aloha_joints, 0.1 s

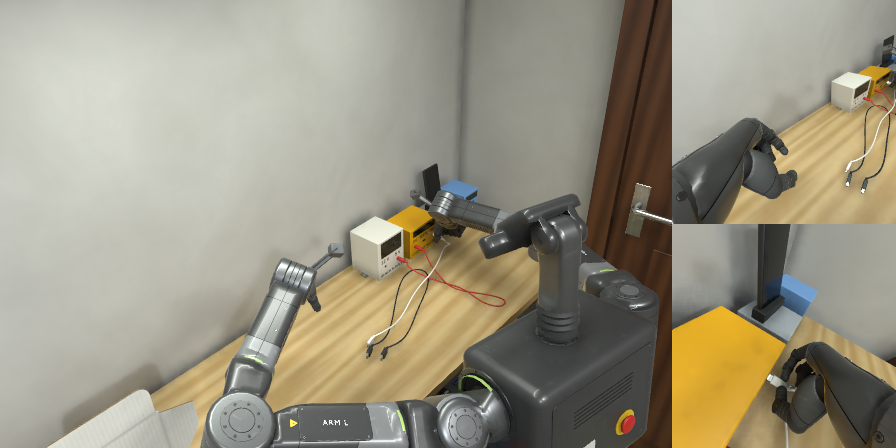R joints 89 29 -79 48 43 -78 100, 729 -361 29, 25 10 -96, 32 -95 -1, 1, tips 19 34 107, 21 55 107, 7 45 63, -10 43 56, -22 42 51. L joints 142 68 -115 119 91 -55 60, 485 221 232, 8 -38 -92, -100 1 -9, 14, tips 15 -27 124, 16 -68 126, 7 -43 74, -10 -40 66, -21 -39 60. Torso joints 208. Base. Camera -401 651 1012, 74 -43 -52, -53 -84 -7
[2.470, 1.188, -2.008, 2.071, 1.582, -0.951, 1.042, 0.15, 0.015, -0.027, 0.124, 0.016, -0.068, 0.126, 0.007, -0.043, 0.074, -0.010, -0.040, 0.066, -0.021, -0.039, 0.060, 1.546, 0.502, -1.385, 0.840, 0.744, -1.353, 1.742, 0.01, 0.019, 0.034, 0.107, 0.021, 0.055, 0.107, 0.007, 0.045, 0.063, -0.010, 0.043, 0.056, -0.022, 0.042, 0.051, 0.208, 0.000, 0.000, 0.000]

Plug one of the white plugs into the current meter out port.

[2.469, 1.188, -2.008, 2.070, 1.583, -0.951, 1.041, 0.15, 0.015, -0.026, 0.124, 0.015, -0.068, 0.126, 0.006, -0.044, 0.074, -0.010, -0.040, 0.066, -0.021, -0.039, 0.060, 1.546, 0.497, -1.367, 0.821, 0.758, -1.347, 1.727, 0.00, 0.021, 0.048, 0.098, 0.021, 0.047, 0.103, 0.007, 0.044, 0.063, -0.010, 0.043, 0.056, -0.021, 0.042, 0.051, 0.208, 0.000, 0.000, 0.000]
